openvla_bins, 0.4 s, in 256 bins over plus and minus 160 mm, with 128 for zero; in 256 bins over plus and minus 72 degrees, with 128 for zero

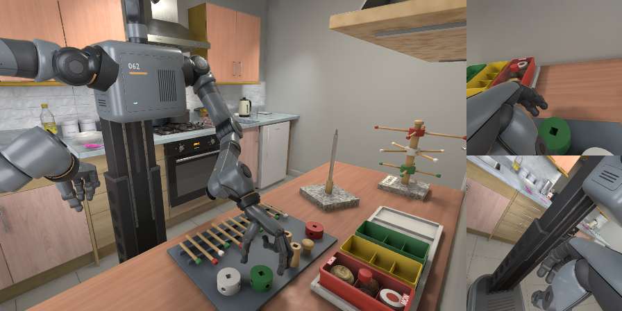R -385 114 598, -3 88 47, -17 -47 87, 22, tips 17 28 124, 25 66 125, 6 66 125, -13 40 67. L 71 258 569, -15 98 -10, -93 -11 34, 74, tips 17 -1 124, 28 -92 125, 6 -92 124, -13 -40 67. Base. Camera 474, 0 -95 -30

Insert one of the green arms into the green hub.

128 128 128 128 128 128 58 128 128 128 128 128 128 128 128 128 128 128 128 126 146 126 128 128 127 160 128 124 128 128 133 128 128 133 128 128 128 128 128 128 128
